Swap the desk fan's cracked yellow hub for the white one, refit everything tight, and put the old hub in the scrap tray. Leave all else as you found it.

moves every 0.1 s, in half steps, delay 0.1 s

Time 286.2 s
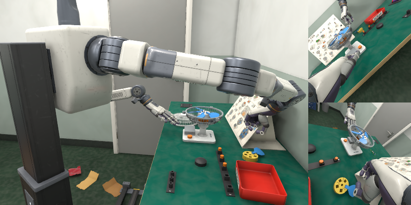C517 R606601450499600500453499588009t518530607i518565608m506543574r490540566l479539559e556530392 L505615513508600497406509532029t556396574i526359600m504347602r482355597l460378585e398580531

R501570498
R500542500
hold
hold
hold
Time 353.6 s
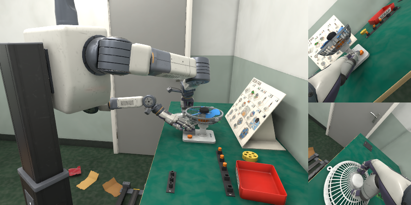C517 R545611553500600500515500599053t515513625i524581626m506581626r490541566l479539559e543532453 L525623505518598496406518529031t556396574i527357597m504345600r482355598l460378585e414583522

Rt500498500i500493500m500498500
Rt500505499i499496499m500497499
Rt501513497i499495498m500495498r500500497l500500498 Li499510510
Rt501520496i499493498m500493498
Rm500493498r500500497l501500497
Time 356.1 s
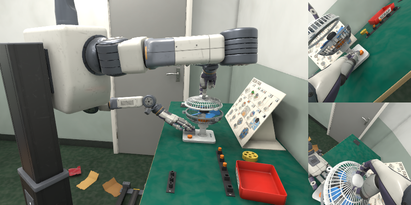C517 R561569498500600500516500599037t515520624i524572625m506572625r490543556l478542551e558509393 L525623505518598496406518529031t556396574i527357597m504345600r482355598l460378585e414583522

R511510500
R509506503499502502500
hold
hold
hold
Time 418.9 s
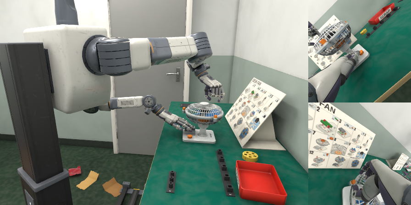C517 R578578515505600495573493432032t519516620i515582623m506544574r490540566l478539559e543510457 L525623505518598496406518529031t556396574i527356597m504345600r482354596l460378585e414583522

Rt498480501i501517499 Li499512512r500500499
Rt498490498 Li499512512r501502504
Lr501502504
Rt499499500 Lr501502504
R508494501t499514502i500488502 L493548508507504534500m501531525
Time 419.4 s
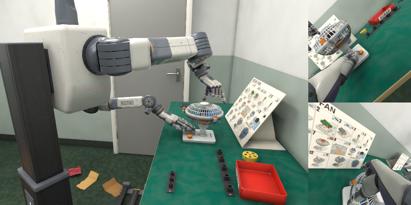C517 R578579515505600495573493432071t516488623i515605624m506544574r490540566l478539559e543510457 L525624505518598495406518529031t556396574i527356596m504344599r482353595l460378585e414583522

R511472493t500515502i500488502 L499526515507510534500r500501502
R522458470501496503500t500513501i500488501e526460458 L503500522507518534500
R532464435501492503500t500505502i500498500m500500499r500500499e543454422 L504476529507520532500i499511510
R539482404501490503500t500494499i500507498m500500501r500501500e554462392 L485472535507518528500i498511509r500499498
R541496387501490503500t500499498i500503498e553474379 L453480540505510521500m499525518
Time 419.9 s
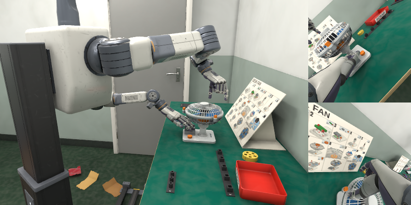C517 R582572507504600496575494434049t515503626i515591627m506544574r490540566l478539559e547504449 L526619508510599496408510539022t556396574i527365606m507353609r482355598l460378585e418579526

R540508385501490503500i500501498m500500501e545484378 L425492543i500496496m498520513
R537516386501490503500t500499499i500498499e536494379 L415502541i501490491m498512508r500499498
R537526388501490503500t500501499i500497500r500499500e528502382 L422506538501500509500m498508505
R540536389501490504500t500514500i500483501m500500498r500500499l500500499e520512386 L441506527i500493493m499499499
R540546391501490504500t500502500i500498500m500500499r500499500l501500500e512512396 L466498517i500496496m500480485
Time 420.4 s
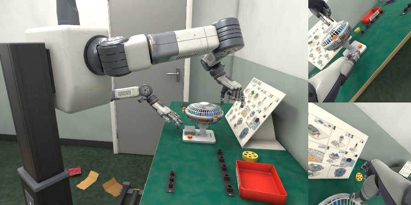C517 R591575481503600498581496441050t515502625i515591625m506544575r490540566l478539559e557501421 L510616517503600497409504542016t556396575i527360600m504370621r483358601l460378585e408577533

R539554393501492503500 L483500506m500479483
R534564400501492503500m500500501l500500501e503534410
R532574407501492503500e499546415 Lm500494493
R528586417501492503500
R523596430502494501500
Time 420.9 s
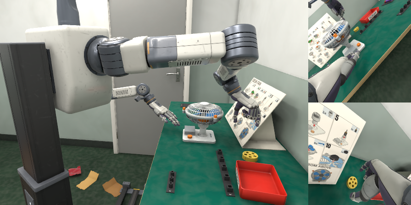C517 R600591455500600499585500447049t515503625i515590625m506544574r490540566l478539560e558509395 L507616518502600497409503542029t556396574i527357597m504348603r483358601l460378585e404577535

R518602445502496501500
R511600464500496500500
R508586479e500544506
R503568491
R501544496
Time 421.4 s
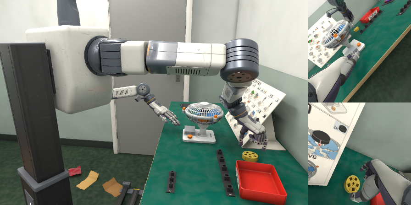C517 R602610447499600499587500450049t515503625i515590625m506544574r490540566l478539560e558517393 L507616519502600497409503542029t556396574i527357597m504347602r483358601l460378585e404577535

R501522498
R500506500 L500500500
hold
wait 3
R496498499
R494496498
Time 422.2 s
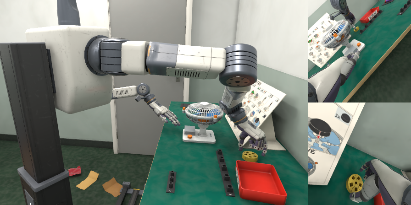C517 R603615446500600499586500450049t515503625i515590625m506544574r490540566l478539560e558520394 L507616519502600497409503542029t556396574i527357597m504347602r483358601l460378585e404577535

R492494497
hold
hold
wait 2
R500500500
hold
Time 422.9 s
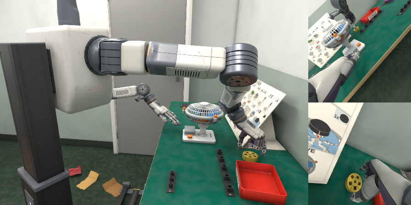C517 R601614446500600499586500450049t515503625i515590625m506544574r490540566l478539560e558519393 L507616519502600497409503542029t556396574i527357597m504347602r483358601l460378585e404577535

hold
R500508500502500501500
R499518502
R500526500
R500526500
R500522500
R499516502
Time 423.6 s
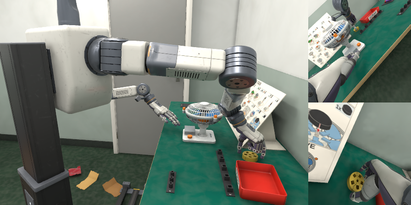C517 R601618446499600500586501450049t515503625i515590625m506544574r490540566l478539560e558521394 L507616519502600497409503542029t556396574i527357597m504347602r483358601l460378585e404577535

R500510500
hold
hold
hold
Rt500510499i500487500 L486482510
R500496500 L472462519
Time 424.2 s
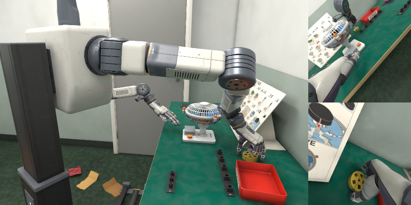C517 R601620446499600500586501450046t515505625i515588625m506544574r490540566l478539560e558522395 L507616519502600497409503542029t556396574i527357597m504347602r483358601l460378585e404576535

R500474500t500511500i500488500 L457444529
R499448497501504498500t500501500i500499500 L456440528
R494430475501518498500t500507500i501493500m500500499r500501499l501500499e497468467 L453438530
R488428447500536500500t500514499i501486498m500500497r500500497l501500497 L455436530
R481434418499556502500t501518498i502482497 L453436530
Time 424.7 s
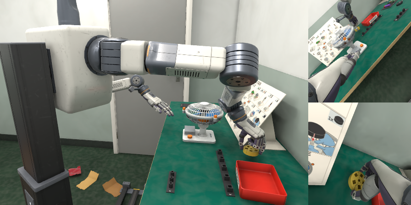C517 R601610444500600500583500444037t515510624i515581626m506544574r490540566l479539559e558519392 L498603525502600497409503542029t556396574i527357597m504347602r483358601l460378585e397573540

R477444404499566502500i501483498m500500497r500500497l501500497 L454438532
R476456397500572500500t501519498i501482498m500500497r500500497l501500497 L455438530
R477466394500574500500m500500497r500500497 L454438532
R475476393499576502500m500500497r500500497l500500498 L456438528
R475488393499576502500i502482497m500500497r500500497l500500498 L456442528
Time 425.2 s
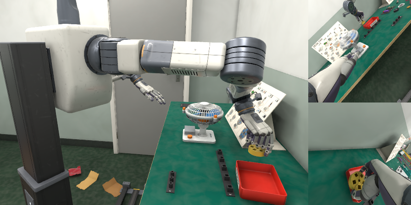C517 R596599421500600501542501409036t515511624i515580626m506544569r491540561l480539555e554515378 L487588532502600497409503542029t556396574i527357597m504347602r483358601l460378585e388566546

R477508404497566501500 L464452523
R481526423497554501500m500500497r500501498l500501498 L473464520
R489536455497532501500 L486480510
R497536480500514500500m500500497
R499524497m500501498r499501499l500501499
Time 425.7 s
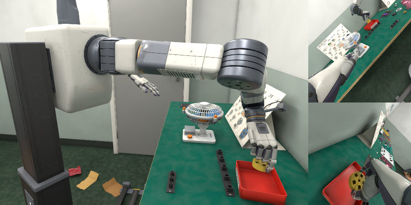C517 R591603403500600500500500400036t515510624i515580625m506544565r491540558l479540552e550516369 L480579537502600497409503542029t556396574i527357597m504347602r483358601l460378585e382561550

R500512500500500500500
L500500500
Rr500501499l500501499
hold
R502504501
R504516499r500502499
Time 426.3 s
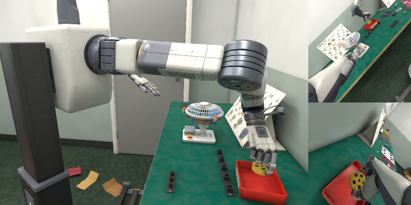C517 R591605403500600500500500400037t515510624i515580625m506545563r490542556l478542551e551517370 L480579537502600497409503542029t556396574i527357597m504347602r483358601l460378585e382561550

R504530499
R504542499e510502521
R502546501
R503544499
R500540500
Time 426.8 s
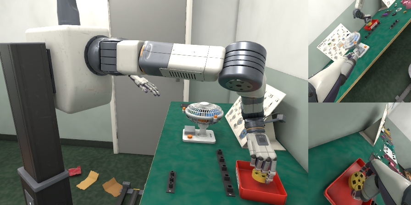C517 R592614403500600500500500400037t515510624i515580625m506545563r490543556l478542550e553519375 L480579537502600497409503542029t556396574i527357597m504347602r483358601l460378585e383561550

R498532499
R500520500
hold
hold
hold
